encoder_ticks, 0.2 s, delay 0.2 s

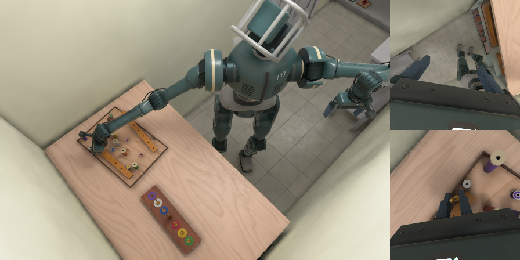R joints 1 50 45 49 19 -62 -153, 235 -836 49, 7 -50 -87, -99 -15 0, 19. L joints 127 68 -83 123 -54 115 -117, 289 279 455, 0 0 -100, 0 -100 0, 110. Torso joints 508. Base. Camera 828 -302 1421, -45 0 -89, 3 100 -1
2060,2611,2554,2600,2260,1347,313,19,3490,2826,1101,3442,1435,3360,722,110,508,0,0,2048

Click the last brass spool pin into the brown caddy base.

2061,2611,2553,2598,2260,1351,313,0,3490,2826,1101,3442,1435,3360,722,110,508,0,0,2048
